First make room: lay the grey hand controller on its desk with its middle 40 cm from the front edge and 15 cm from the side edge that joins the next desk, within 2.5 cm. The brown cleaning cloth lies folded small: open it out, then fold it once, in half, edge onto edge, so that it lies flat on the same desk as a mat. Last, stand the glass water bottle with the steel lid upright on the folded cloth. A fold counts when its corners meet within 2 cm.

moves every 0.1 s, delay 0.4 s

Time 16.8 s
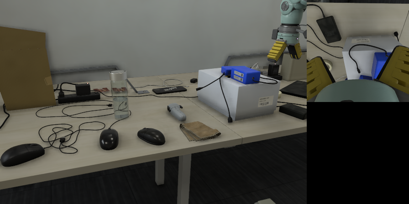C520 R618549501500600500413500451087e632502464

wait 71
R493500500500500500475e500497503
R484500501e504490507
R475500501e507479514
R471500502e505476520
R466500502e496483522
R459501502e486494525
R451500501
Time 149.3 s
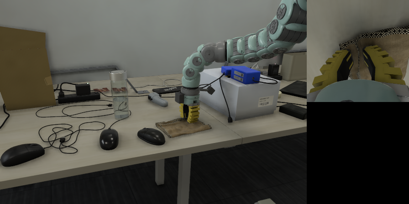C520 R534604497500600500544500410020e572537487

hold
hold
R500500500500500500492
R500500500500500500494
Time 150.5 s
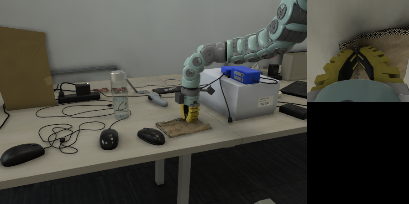C520 R535604497500600500544500410001e572538487

R498497503500501500500
R496494506500502500500
R494494509500503500500
R494497509500504500500
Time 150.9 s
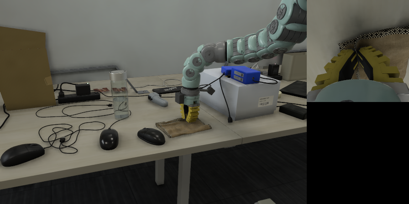C520 R535604497500600500544500410000e572538487

R496500506
R499501502500502500500
hold
hold
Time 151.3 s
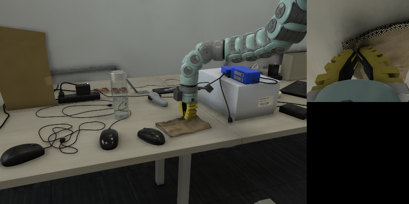C520 R532602500500600500541500409000e569536488

hold
hold
hold
R499493500500504500500
R497485499500508500500
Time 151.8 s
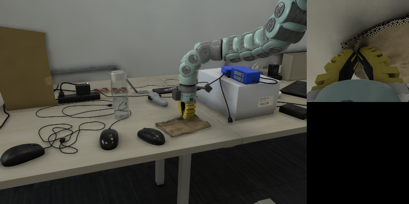C520 R532602501500600500539500408000e569536488

R496481499500510500500
R495484500500509500500
R497490500500506500500
R499496500
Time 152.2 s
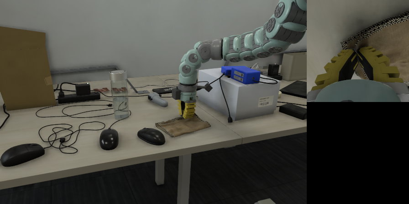C520 R532599500500600500535500406000e569535488

hold
hold
hold
hold
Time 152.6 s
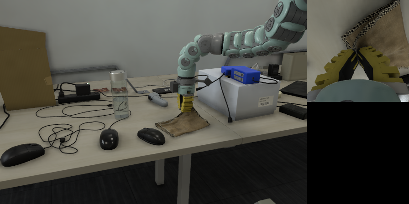C520 R530595500500600501526501403000e569533489

R500506502499498500500
R500512504499496500500
R500516505500495500500
R500516505501494500500
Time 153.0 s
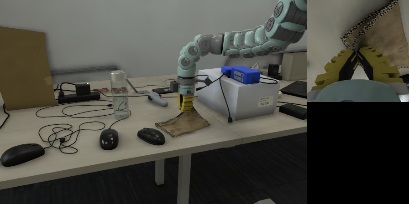C520 R530595500500600501526501403000e569533489

R500515505501495500500
R501513503500495500500
R501508502
R501503501
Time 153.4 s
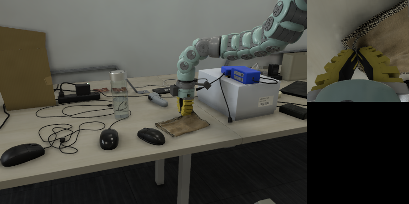C520 R530600502500600500531500405000e567535489

hold
hold
hold
R500499500500500500516
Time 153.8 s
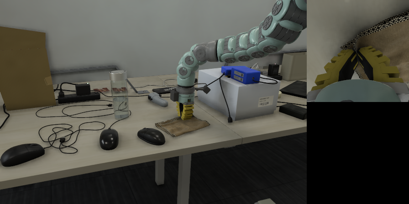C520 R531604503500600500536499407000e565537487

hold
hold
R500499500
R500494500500502500500
R500488499500505500500
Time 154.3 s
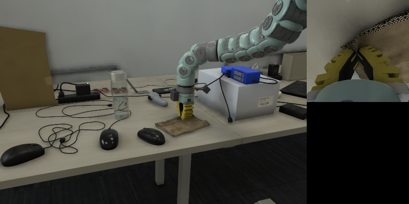C520 R531604503500600500536500407001e565537487

R501484497500509500500
R503485493500511500500
R503489490500512500500
R503494489500511500500
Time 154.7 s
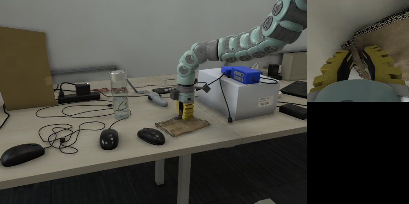C520 R530601503500600500534500406018e567536488

R503498492499507500500
R502500497
hold
R499500500500500500500
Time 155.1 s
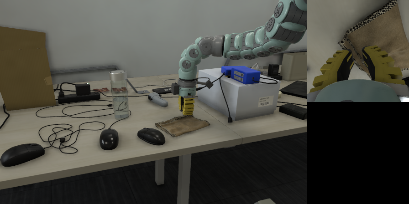C520 R532596499500600501519501402018e570534489

hold
hold
hold
hold
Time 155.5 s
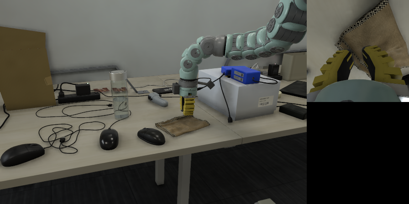C520 R532596499499600500516500401018e571534489

hold
hold
hold
hold
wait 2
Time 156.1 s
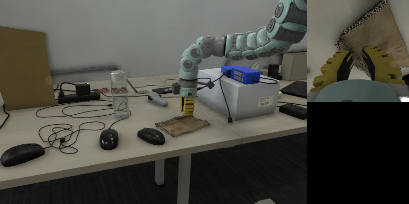C520 R532596498500600500516500401018e571535489

hold
hold
hold
hold
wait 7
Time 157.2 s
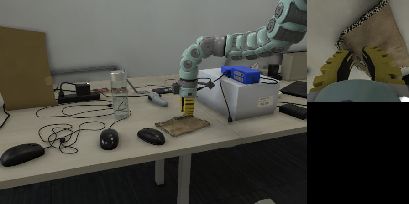C520 R532596498500600500516500401018e571535489

hold
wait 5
R501500500500500500482
R503504498502498500500
R506509496503496500500
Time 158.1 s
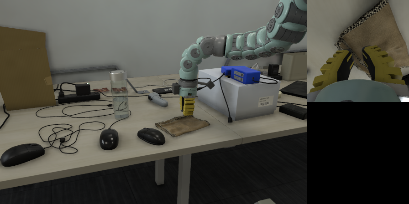C520 R532596498500600500516500401018e571535489

R507514494503496500500
R505515496
R501514498501499501500
R500513500
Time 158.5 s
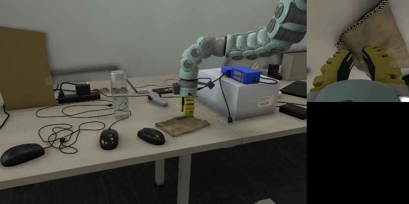C520 R532597498499600501517501401018e571535489

R500508500500499500500
hold
hold
hold
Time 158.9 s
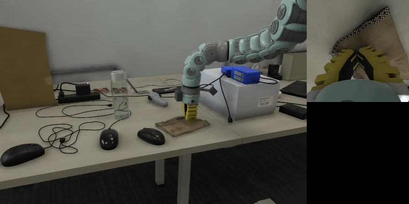C520 R534603497499600504520504402000e573538487

R500500502500500500540
R499500505500500500540
R499500508500500500540
R499499508500500500540
R498499507500500500540
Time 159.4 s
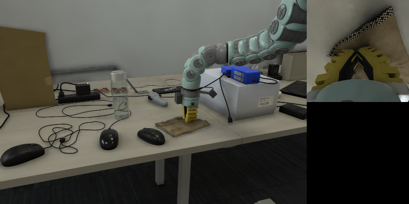C520 R534604497499600503521504402000e573539486

R498499506500500500532
R498500506
R500501506
R500501504
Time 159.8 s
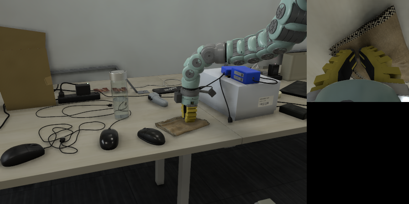C520 R534604499499600503521503402011e572538487

R500499501
R499492499
R498485497500501500500e503490505
R496480495500506500500e502488505
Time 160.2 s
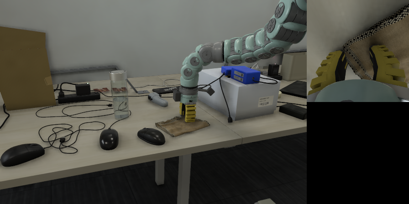C520 R533604502499600503521503402044e570538487

R495479491499512500500e499489503
R492479489499517500500
R492480489498519500500
R492481488498520500500
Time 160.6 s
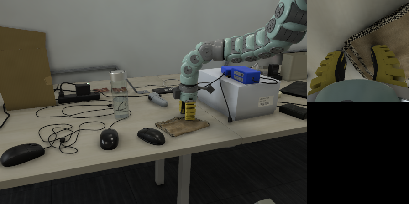C520 R533601502499600503521503402044e571536488

R493482489498520500500
R493483489499518500500
R493485491499515500500
R496491495499509500500
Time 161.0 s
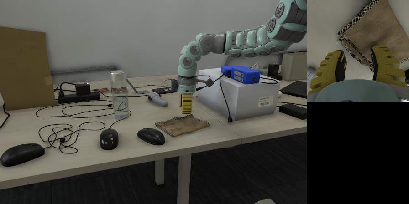C520 R530591497499600502497502400044e570531489

hold
hold
hold
hold
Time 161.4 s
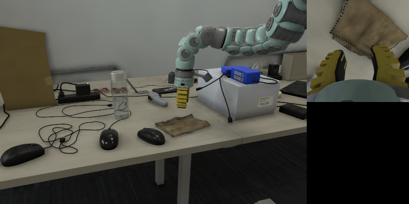C520 R528585493500600501475501403044e568530489

hold
R501501502500494500494
R503501504500489500500
R504501505500485500500
R504501505500483500500
R504502505500483500500
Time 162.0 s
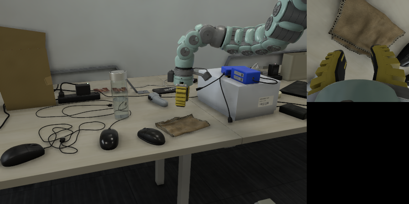C520 R527585493500600500473500404044e568529489

R505502506500483500500
R505502506500483500500
R504501506500483500500
R504501506500483500500
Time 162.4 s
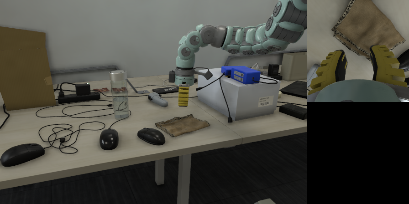C520 R529585495499600500495500400040e569529490

R504502506500483500500
R504502505500484500500
R503501504500486500500
R502501503501492500500
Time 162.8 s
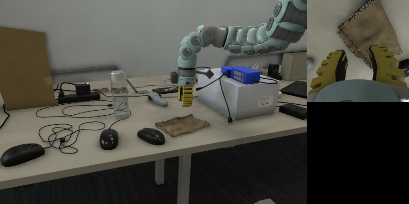C520 R530586497500600500515500401040e570529491

hold
hold
R500500499500500500500
hold
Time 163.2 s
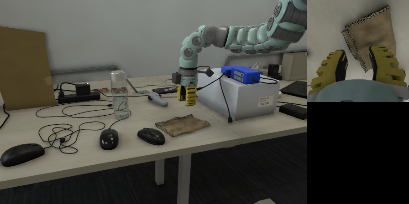C520 R532586499500600500537500407040e572529492

R500500500
hold
hold
hold
hold
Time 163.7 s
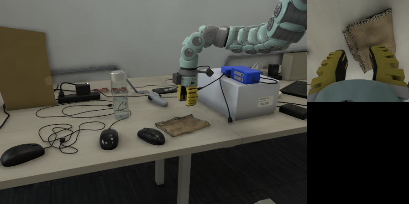C520 R532586499500600500539500408040e572529492

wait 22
R503507502505501502460
R506514504510502503500
R510521505514504505500e518516490
R509522505516504506500e519520487
R507522506515503507500
R505520507513503505500
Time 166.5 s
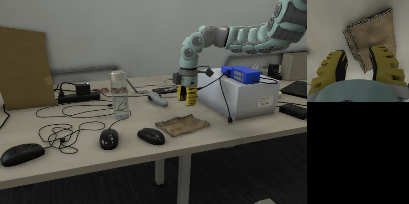C520 R532587500499600503539503408040e573529492

R502517507508502503500
R499515507
R497514507
R497511506
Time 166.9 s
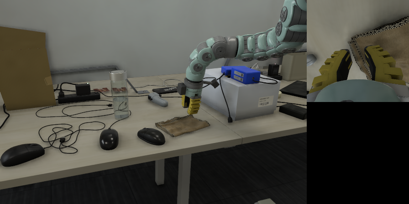C520 R536597502491596525533526409017e580537486

R498507503
hold
hold
hold
